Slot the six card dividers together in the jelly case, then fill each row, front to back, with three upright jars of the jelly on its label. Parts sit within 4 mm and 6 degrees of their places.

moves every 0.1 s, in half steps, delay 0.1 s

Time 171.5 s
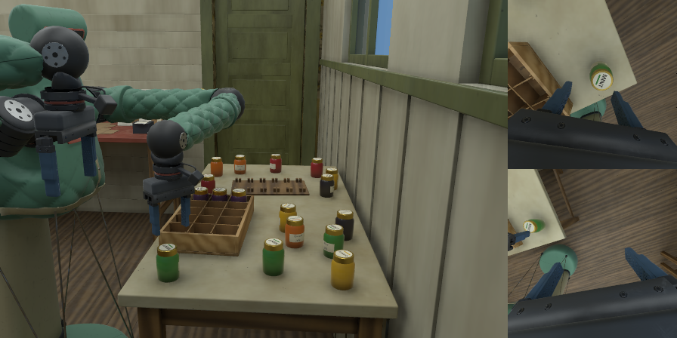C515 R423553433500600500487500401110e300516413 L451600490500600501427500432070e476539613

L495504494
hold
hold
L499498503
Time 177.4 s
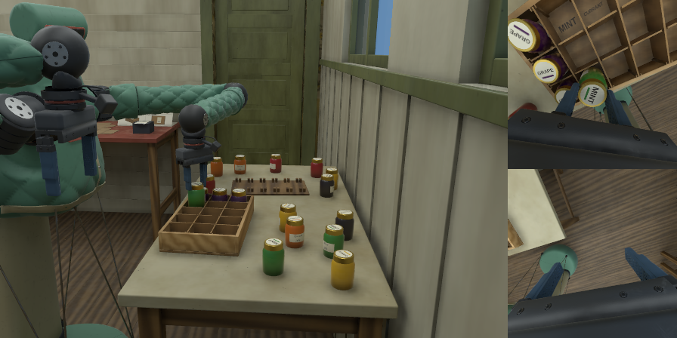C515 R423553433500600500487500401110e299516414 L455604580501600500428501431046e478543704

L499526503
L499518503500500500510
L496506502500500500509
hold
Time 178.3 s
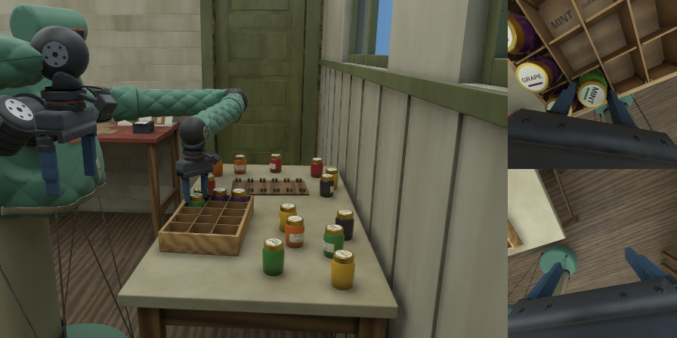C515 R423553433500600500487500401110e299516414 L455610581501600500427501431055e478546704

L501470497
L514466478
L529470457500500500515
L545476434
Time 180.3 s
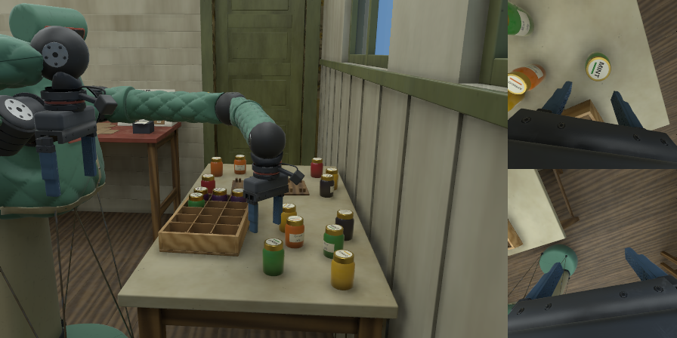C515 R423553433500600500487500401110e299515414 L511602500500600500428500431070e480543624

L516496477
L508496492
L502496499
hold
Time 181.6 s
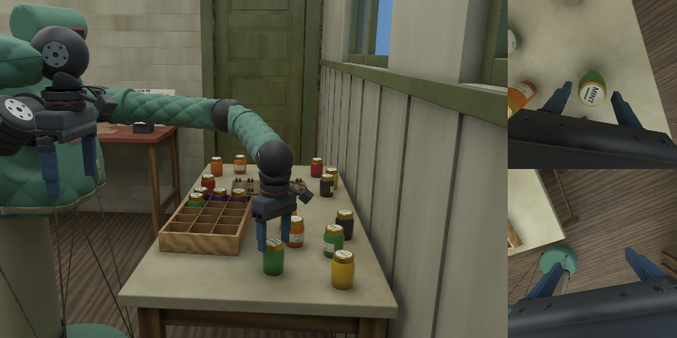C515 R423553433500600500487500401110e299515414 L514612496501600500427500432070e478548619

hold
L497496503500500500460
L497496503500500500460
L499496503500498500460
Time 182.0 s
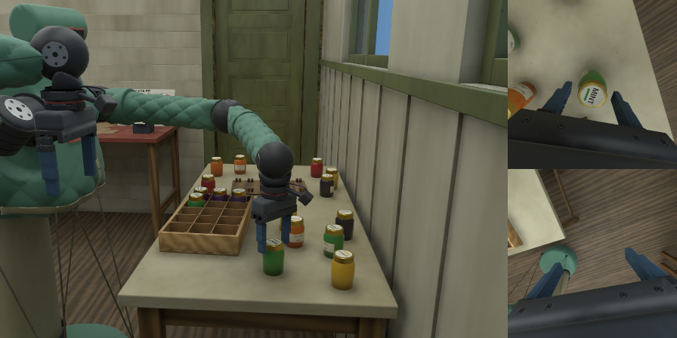C515 R423553433500600500487500401110e299515414 L514612496501600500427500432054e478548619

L499496503500498500460
L498496501500500500490
L496496502500500500490
L497496503500500500490
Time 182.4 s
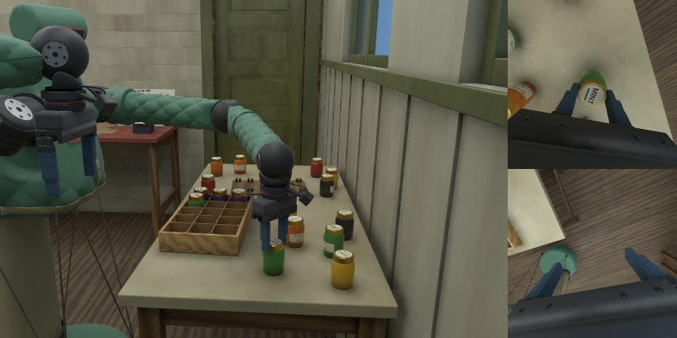C515 R423553433500600500487500401110e299515414 L514612496500600500427500431046e478548619

hold
L499496503
hold
hold
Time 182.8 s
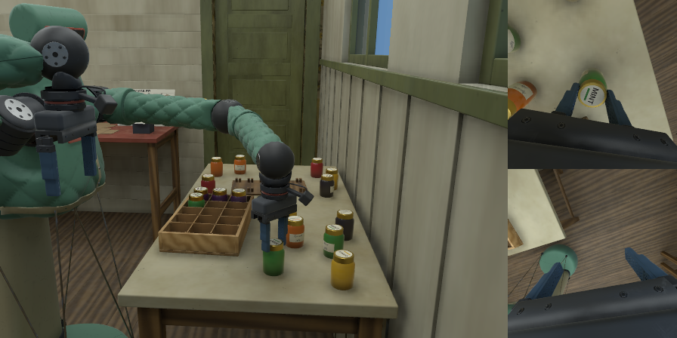C515 R423553433500600500487500401110e299515414 L514612496500600500427500431046e478548619

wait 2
L497482503
L497464503
L494432507
L491408515
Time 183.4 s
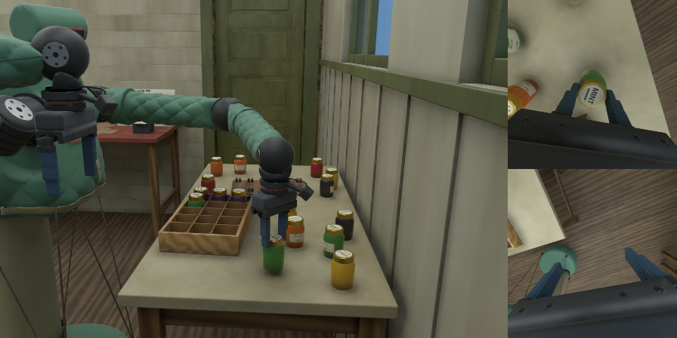C515 R423553433500600500487500401110e299515414 L513605497500600500427500431046e478544620

L482402534
L473414553
L463442574
L453470591
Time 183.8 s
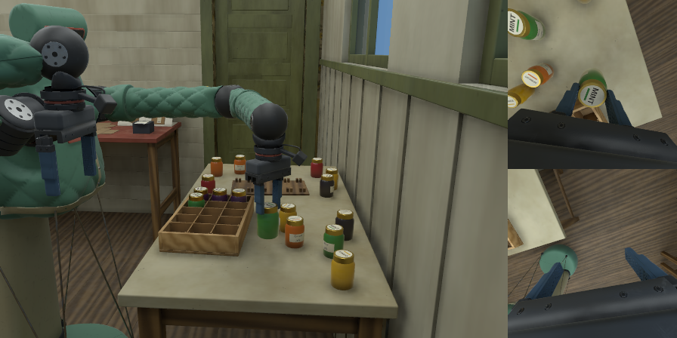C515 R423553433500600500487500401110e299515414 L508588507501600500427501431046e481535632

L448490600
L447494602
L447496602
L446498601
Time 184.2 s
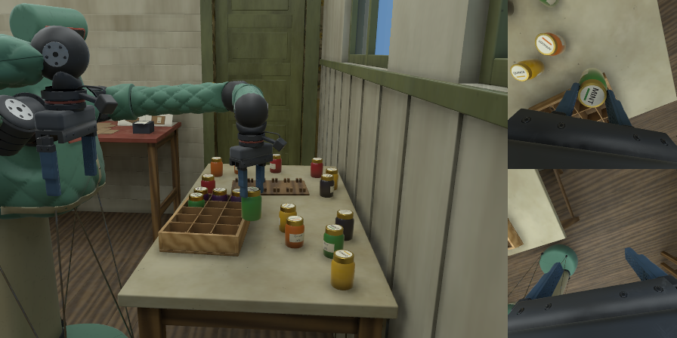C515 R423553433500600500487500401110e299515414 L497587529501600500427500431046e485534655

L444498601
L445498603
L446498605
L447498602
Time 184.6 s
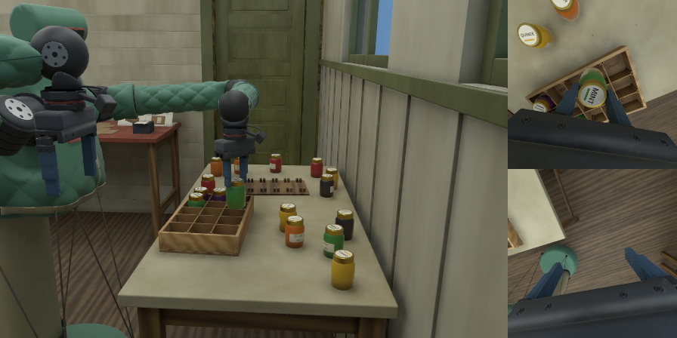C515 R423553433500600500487500401110e299515414 L486587550501600500427500431046e484535677

L447498602
L448498600e484504586
L454498588e483504575
L460498573e484500562
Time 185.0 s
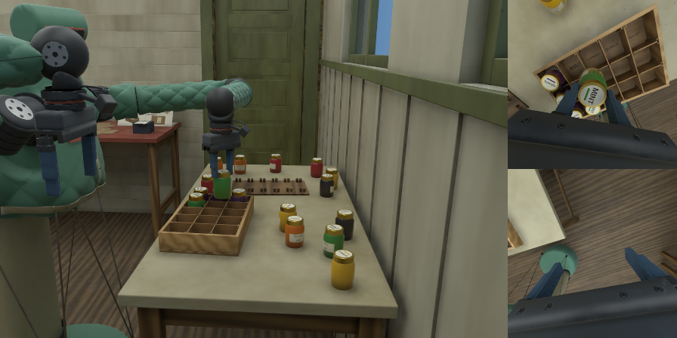C515 R423553433500600500487500401110e299515414 L475587571501600499427500431046e480535697

L471500552
L483500531
L493496514
hold
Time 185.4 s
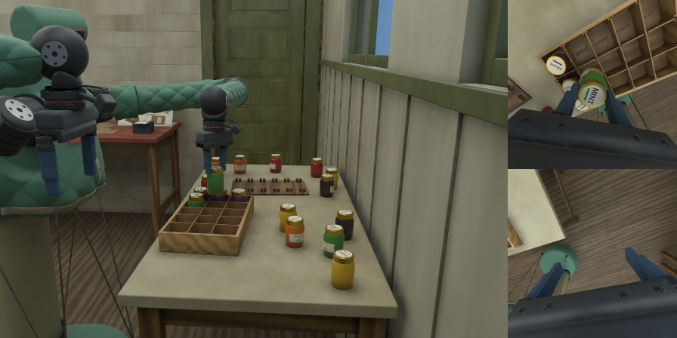C515 R423553433500600500487500401110e299516414 L471587578500600500427500431046e478534704

L497496503
hold
L497498503
L499508503
L499522503
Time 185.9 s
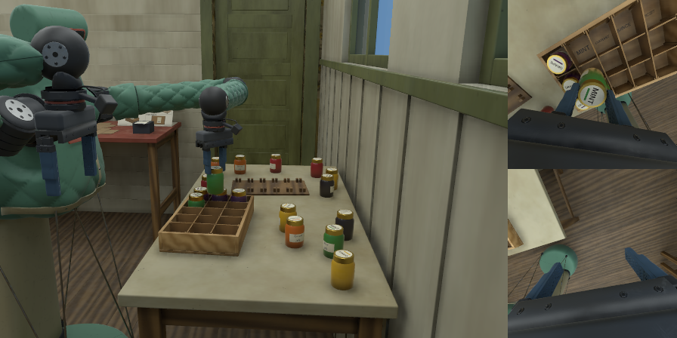C515 R423553433500600500487500401110e299516414 L471588578500600500427500431046e478535705

L499540503
L499552503
L497558503
L496558502
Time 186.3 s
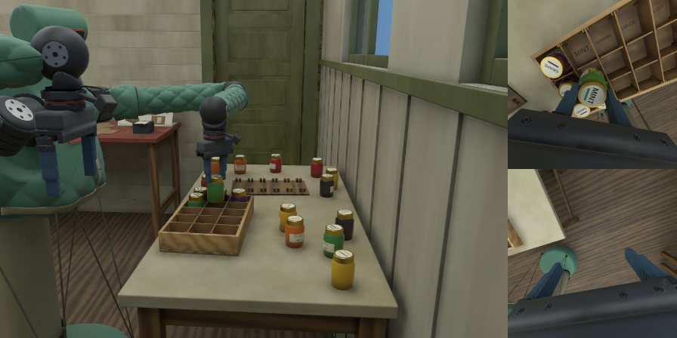C515 R423553433500600500487500401110e299516414 L471598579500600500427500431046e478542705

L498548501
L499540503
L497528503
L497518503498500501516
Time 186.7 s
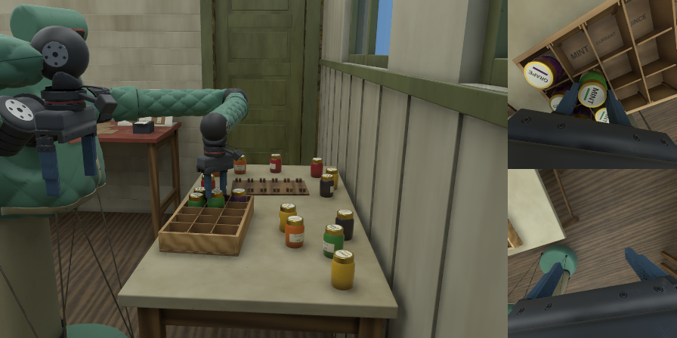C515 R423553433500600500487500401110e299516414 L471609579500600500427500431046e478547704

L498506501
hold
hold
hold
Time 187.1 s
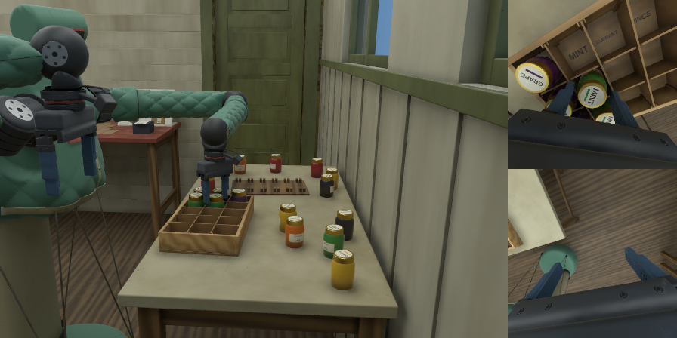C515 R423553433500600500487500401110e299516414 L471611578500600499427499431062e478548705

hold
L499482503
L502470499e504478489
L520466487e506480475
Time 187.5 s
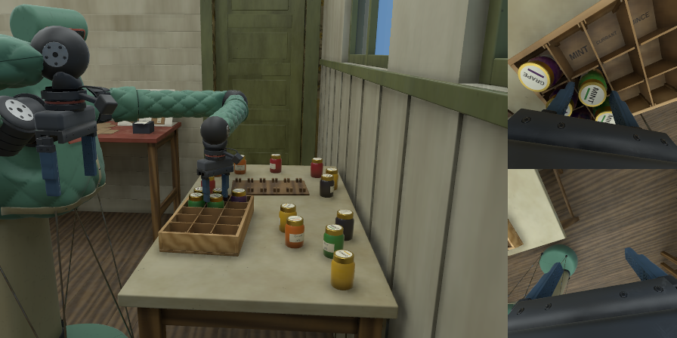C515 R423553433500600500487500401110e299516414 L471608578500600499427499431062e478546704

L542468471500500500508e512488464
L566474456
L579484445
L587488439
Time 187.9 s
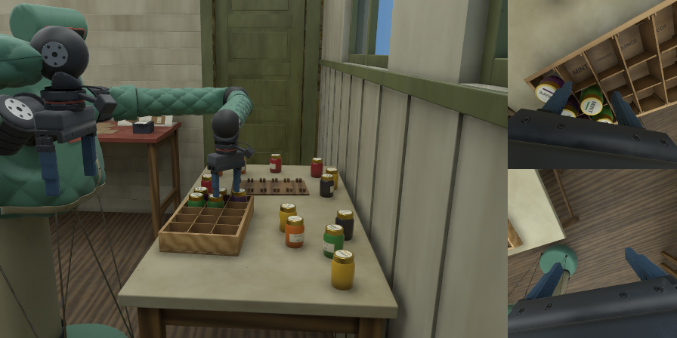C515 R423553433500600500487500401110e299516414 L485603569499600500427499431070e481544695

L589490439
L589492439
L587494439
L586496438
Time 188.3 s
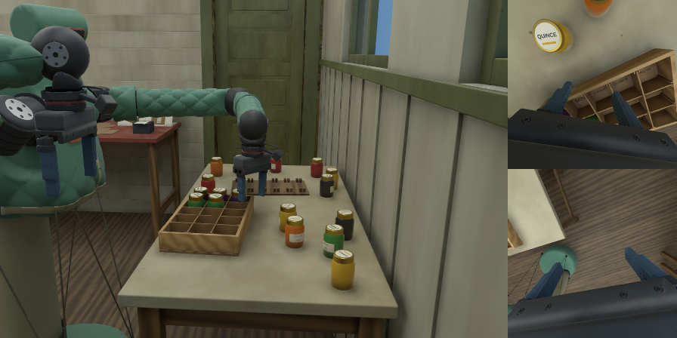C515 R423553433500600500487500401110e299515414 L502602557499600500427499431070e483544684

L586498438
L591498438
L591496438
L589496439
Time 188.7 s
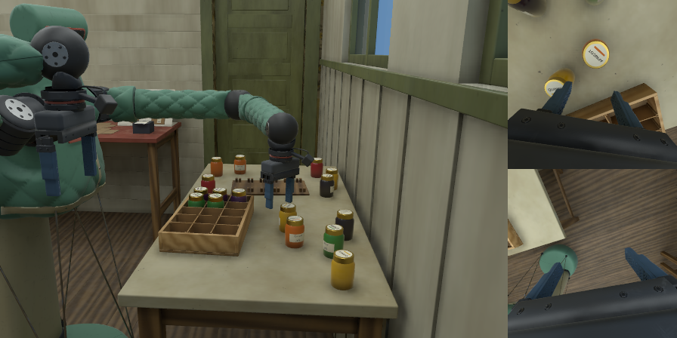C515 R423553433500600500487500401110e299515414 L524602541499600500427499431070e485544662

L589496439
L587498439
L587496439
L577496446500500496500
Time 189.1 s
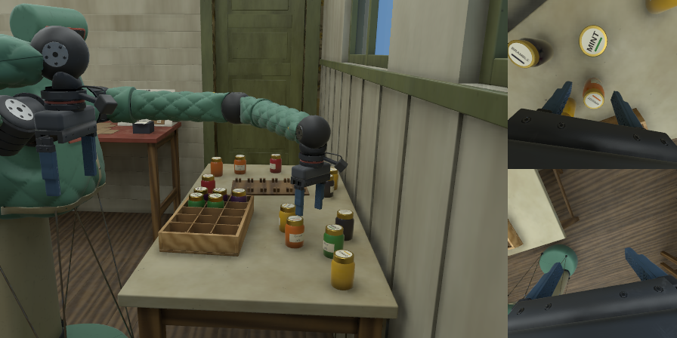C515 R423553433500600500487500401110e299515414 L544602527499600500427499431070e483544639

L560496458
L542496472
L524496485
L511496495
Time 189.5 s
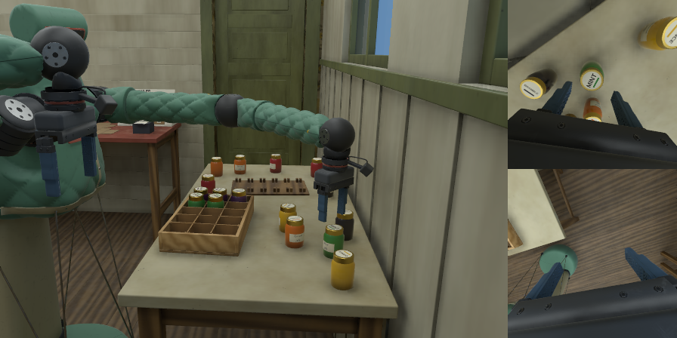C515 R423553433500600500487500401110e299515414 L554602520500600500427500431070e480544624

hold
hold
hold
L497508503
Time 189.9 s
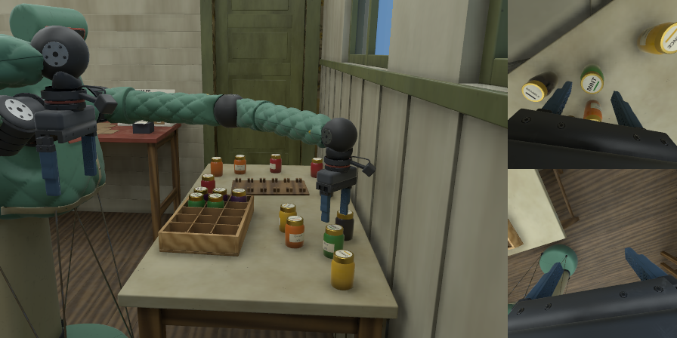C515 R423553433500600500487500401110e299515414 L555602520500600500427500431070e480544624

L499520503
L499534503
L499540503
L497534503
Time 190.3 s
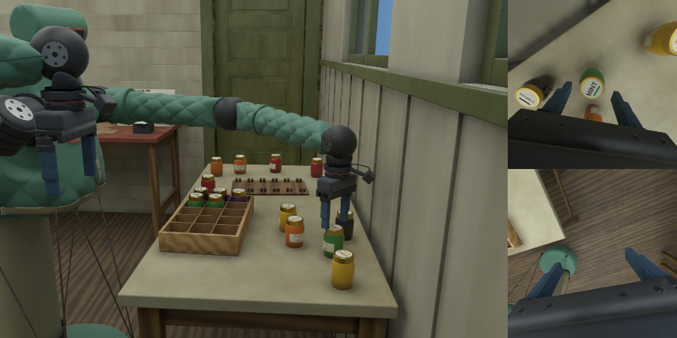C515 R423553433500600500487500401110e299515414 L555609520500600500427500431070e479548623

L497520503
L496506502
hold
L497496503500500500460
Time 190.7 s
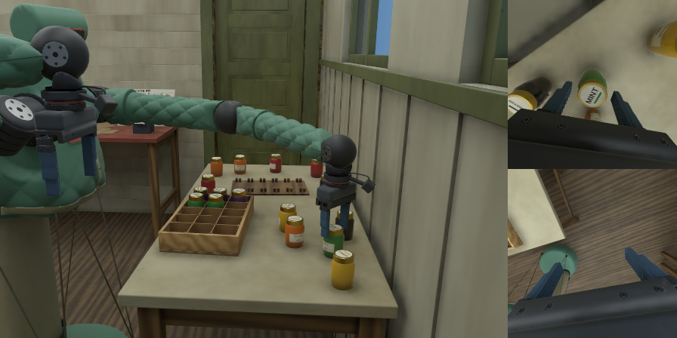C515 R423553433500600500487500401110e299515414 L555612520500600500427500431070e479549623

L499498503500500500460
L499498503498500501460
L496496502497502499460
L497496503499500498490
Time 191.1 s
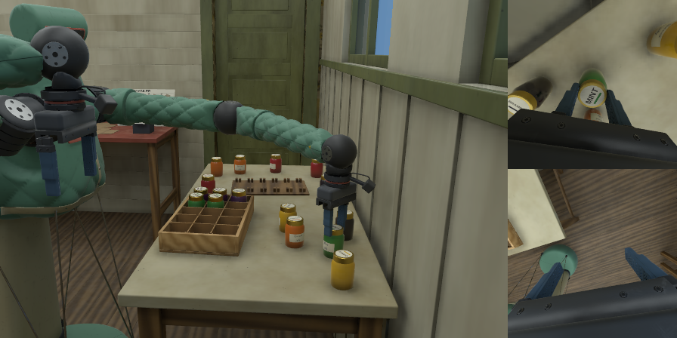C515 R423553433500600500487500401110e299515414 L555612520500600499427500432046e479550624

L497496503500500500490
L497496503500500500490
hold
hold
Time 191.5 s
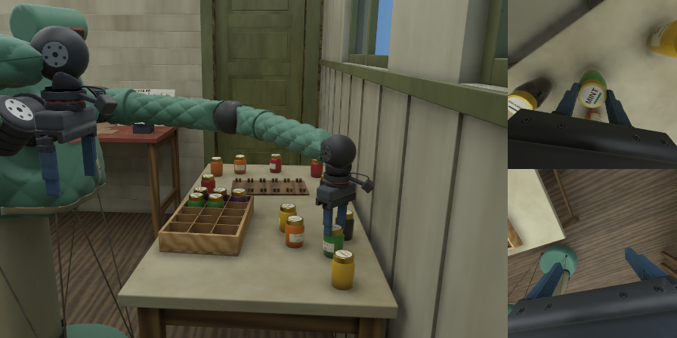C515 R423553433500600500487500401110e299515414 L555612520501600500427500432046e479549624

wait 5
L497494503
hold
hold
L497480503
L497462503
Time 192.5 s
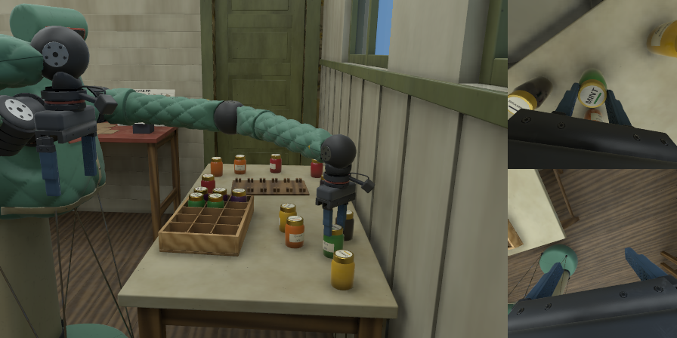C515 R423553433500600500487500401110e299515414 L555611520501600500427500432046e480549624

L494436505
L487414510
L473406523
L457410537
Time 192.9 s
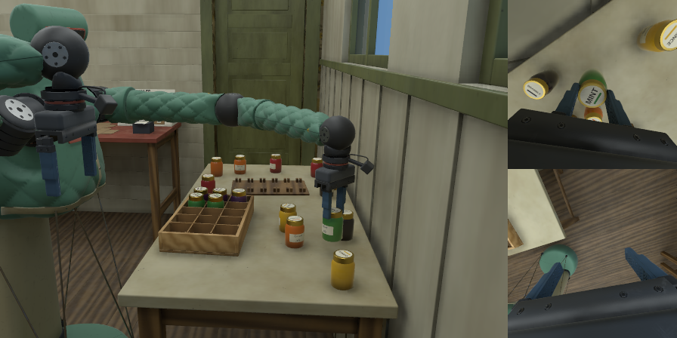C515 R423553433500600500487500401110e299515414 L552595522501600499427500432046e481540629

L440438553
L427466563
L417486570
L415494570
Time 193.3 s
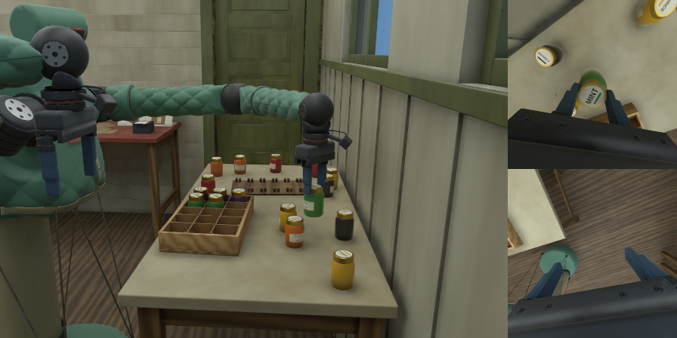C515 R423553433500600500487500401110e299515414 L538587534502600499427501432046e484536651

L414496571
L414496571
L412498572
L413498574e495502572
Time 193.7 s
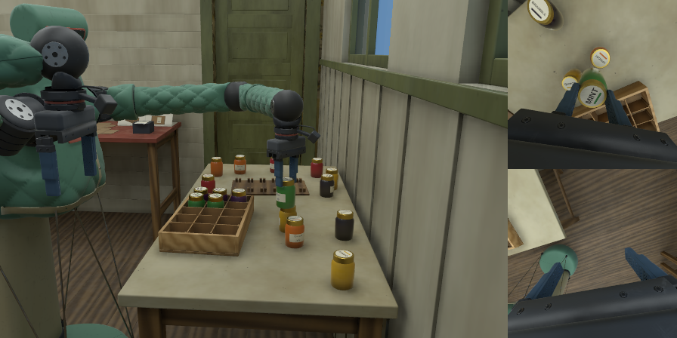C515 R423553433500600500487500401110e299515414 L519587550502600499427501432046e484536673

L414498573e491500574
L414498573e490500570
L415498570e489508564
L417498570e487510560
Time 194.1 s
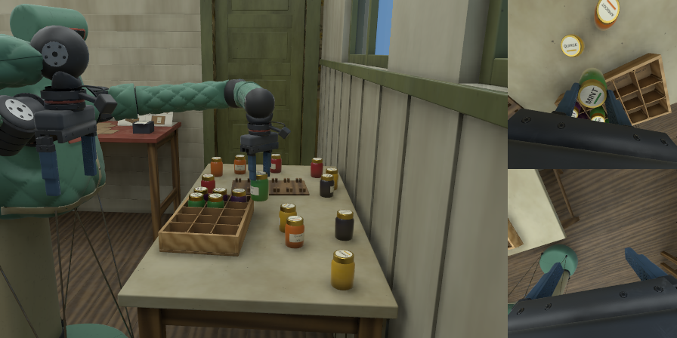C515 R423553433500600500487500401110e299515414 L501587565501600499427500432046e482535691

L427498561e487504554
L440500551
L456498535
L473498523
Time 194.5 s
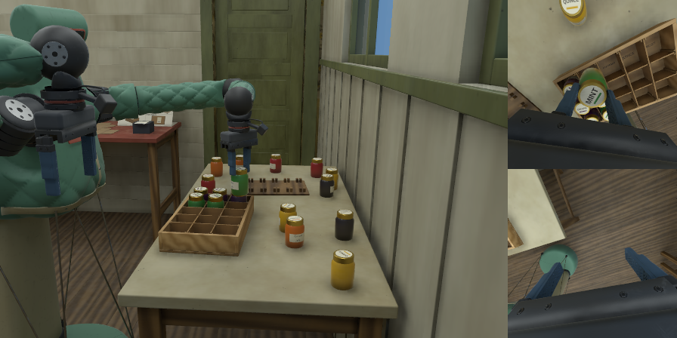C515 R423553433500600500487500401110e299516414 L488587575501600499427500432046e479535702

L485498511
hold
hold
L499496503
hold
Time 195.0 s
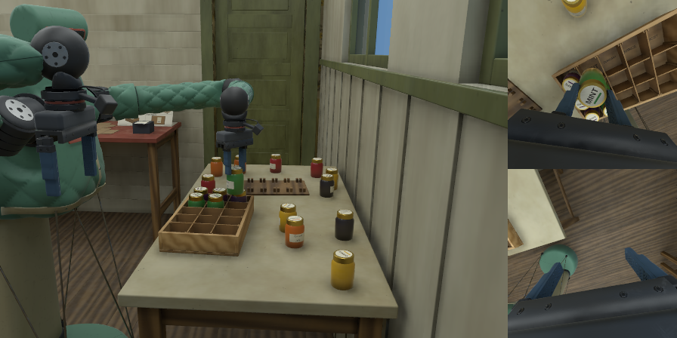C515 R423553433500600500487500401110e299516414 L487587577501600499427500432046e478536703

hold
L499496503
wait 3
L500508500
L500522500501500502500
L498540501
